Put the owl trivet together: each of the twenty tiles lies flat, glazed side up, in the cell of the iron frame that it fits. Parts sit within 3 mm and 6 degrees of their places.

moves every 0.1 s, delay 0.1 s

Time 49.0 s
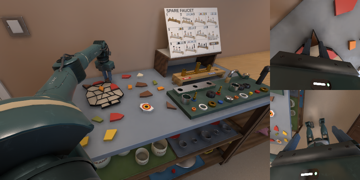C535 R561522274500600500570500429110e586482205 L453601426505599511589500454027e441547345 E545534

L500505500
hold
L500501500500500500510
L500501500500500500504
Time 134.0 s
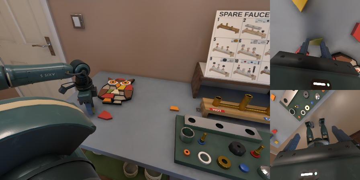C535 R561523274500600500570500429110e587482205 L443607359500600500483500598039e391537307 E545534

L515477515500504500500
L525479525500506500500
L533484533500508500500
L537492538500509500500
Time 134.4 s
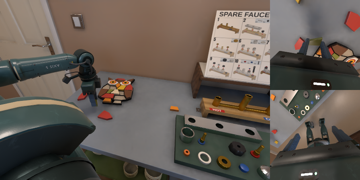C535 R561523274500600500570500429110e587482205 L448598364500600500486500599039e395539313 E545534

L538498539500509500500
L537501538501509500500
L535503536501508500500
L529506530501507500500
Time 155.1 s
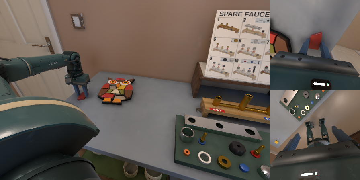C535 R561523274500600500570500429110e586482205 L422607389500600500402500520037e399539319 E545534

L509480499500491500500
L519477497500483500500
L532478496499473500500
L541483495499464499500
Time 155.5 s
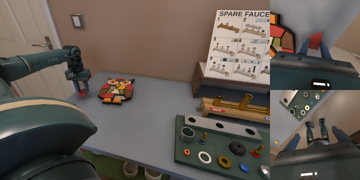C535 R561523274500600500570500429110e586482205 L426599389500600500400500506037e399539319 E545534

L546491495499459500500
L548497495499456500500
L549500494499455500500
L548500494500455499500
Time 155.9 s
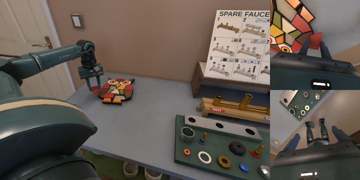C535 R561523274500600500570500429110e586482205 L445594387500600500413500450037e404541324 E545534

L547501495500457500500
L544504495499459500500
L537507496499465499500
L529509497499473499500
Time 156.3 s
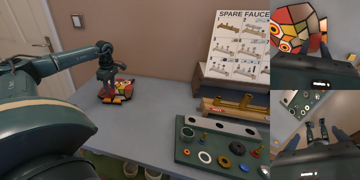C535 R561523274500600500570500429110e586482205 L466595384499600500460500408037e412543332 E545534

L519508497500482500500
L510506498500490500500
L504504499500495500500
L501502500
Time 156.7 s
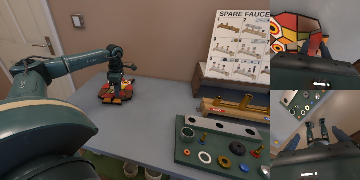C535 R561523274500600500570500429110e586482205 L475598383500600500488500401037e417545335 E545534

hold
hold
L500503501
L500506502
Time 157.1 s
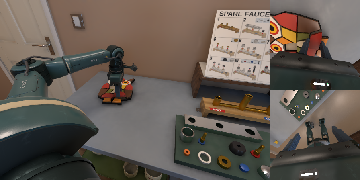C535 R561523274500600500570500429110e586482205 L475599383500600500490500400037e417546335 E545534

L500508501
L500507500
L500505500
L500503500500500500510
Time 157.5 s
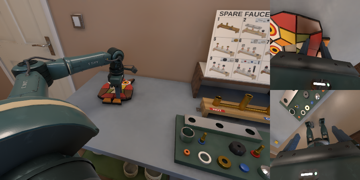C535 R561523274500600500570500429110e586482205 L475602384500600500490500401037e417546335 E545534

L500501500500500500504
hold
L500500500
hold
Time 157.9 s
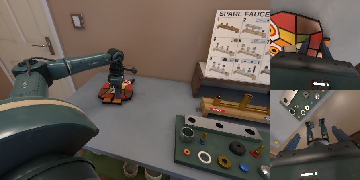C535 R561523274500600500570500429110e586482205 L475603384500600500490500401041e417546335 E545534

hold
L500493500
L499486499500501500500
L492482493500508500503
L483482487500517500505
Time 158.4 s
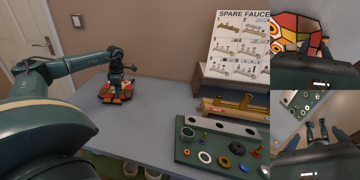C535 R561523274500600500570500429110e586482205 L475599383500600500488500401041e417546335 E545534

L472488479500528500500
L465496473500536500500
L460500470500540500500e463488465
L458500468500543500504e465490461
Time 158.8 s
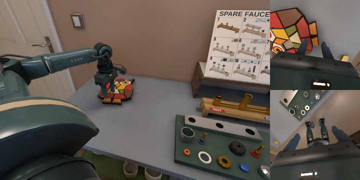C535 R561523274500600500570500429110e586482205 L462595373500600500446500416046e406541327 E545534

L458500467500544500500e467491457
L458500467501544500500
L458500468500544500500
L458501468500544501504
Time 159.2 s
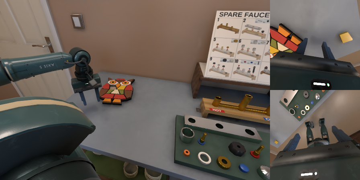C535 R561523274500600500570500429110e587482205 L443595359500600501406501466050e392537308 E545534

L459506469500543501500
L462512471500540500500e487496453
L468513476500533500500e492501462
L475511481500526500500
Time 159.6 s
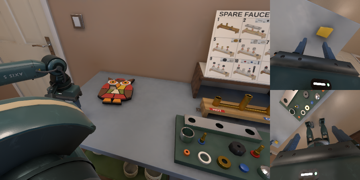C535 R561523274500600500570500429110e587482205 L428598348500600500402500519054e384533287 E545534

L484508488500518500500
L490506493500511501500
L496504497
hold
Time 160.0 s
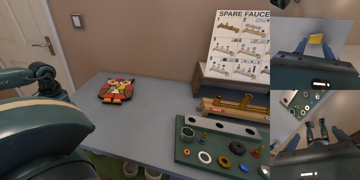C535 R561523274500600500570500429110e586482205 L420602341500600500412500547054e383533277 E545534

hold
L500500500
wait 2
L499506500
L499511500
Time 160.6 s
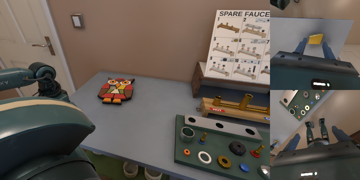C535 R561523274500600500570500429110e586482205 L420602341500600500412500547054e383533277 E545534

L499511500
L500508500
L500505500
hold
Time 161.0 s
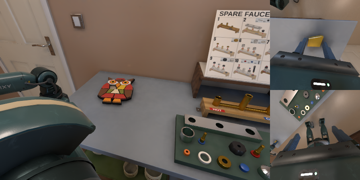C535 R561523274500600500570500429110e586482205 L420606341500600500412500547054e383533278 E545534

L500501500
L500501500500500500487
hold
hold
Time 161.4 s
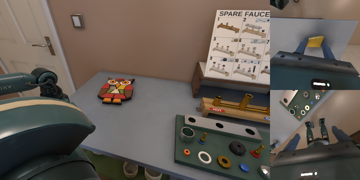C535 R561523274500600500570500429110e586482205 L420607341500600500412500547047e383533278 E545534

hold
hold
L500500500500500500495
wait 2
L501493500
L502485501500499500500e500501499
L506479509500492500500e501502508
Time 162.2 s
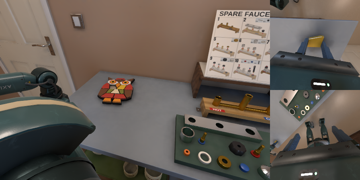C535 R561523274500600500570500429110e586482205 L420606341500600500412500547045e383533278 E545534

L512477520500483499500e503501521
L521476533499473499500e506501537
L528478542499465500500e512503551
L532487548500459500500e517507556
